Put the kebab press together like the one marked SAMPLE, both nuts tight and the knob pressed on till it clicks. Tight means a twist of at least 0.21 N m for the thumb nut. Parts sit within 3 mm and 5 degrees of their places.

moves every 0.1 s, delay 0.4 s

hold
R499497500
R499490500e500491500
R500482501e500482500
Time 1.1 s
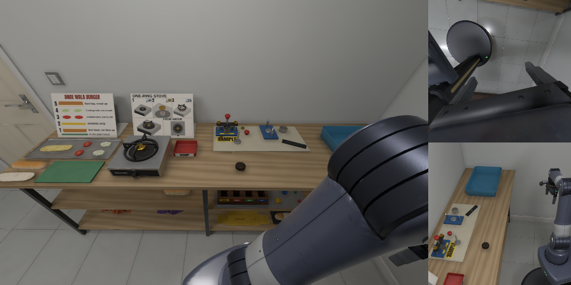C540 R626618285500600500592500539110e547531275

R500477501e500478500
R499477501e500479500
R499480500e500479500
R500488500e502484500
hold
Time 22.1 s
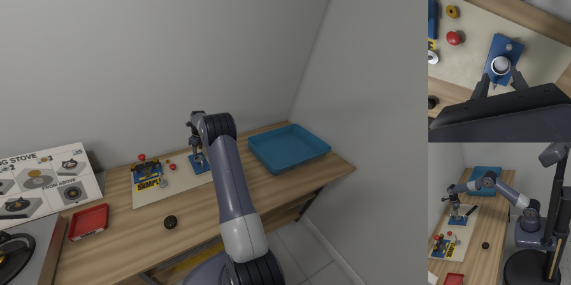C540 R476656418491599505548500587048e504563341

R502516500
R501520500
R501524499
R500524499
R500521499
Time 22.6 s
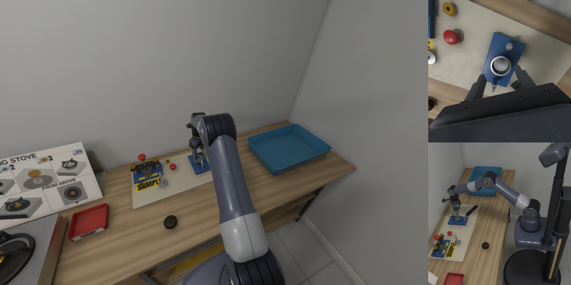C540 R477659418491599504548500587069e504564342

R500516499501500500500
R501512499
R501508499
R501505499
hold
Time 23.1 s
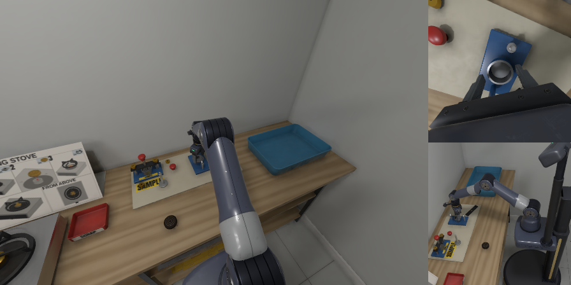C540 R477672418491599505549500587070e503570345

hold
hold
R500499499500500501478
hold
R501499500
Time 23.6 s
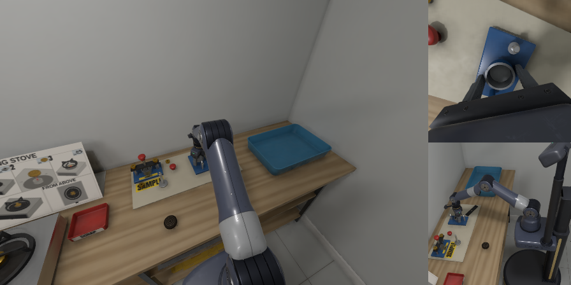C540 R477676418491599505549500587070e503572346

hold
hold
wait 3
R500496499
R501493499
R501491499
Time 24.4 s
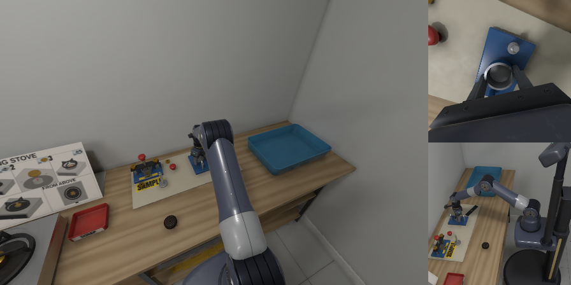C540 R477676418490599505549500587058e503572346

R501492499
hold
R500500499
R500503499
R500504499
R501504499
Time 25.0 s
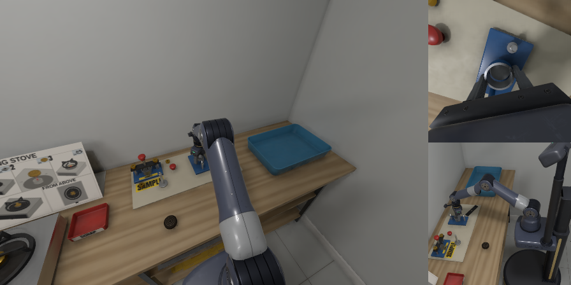C540 R477673418490599505549500587058e503571345

R501503500
R500503499
R500501499
hold
hold
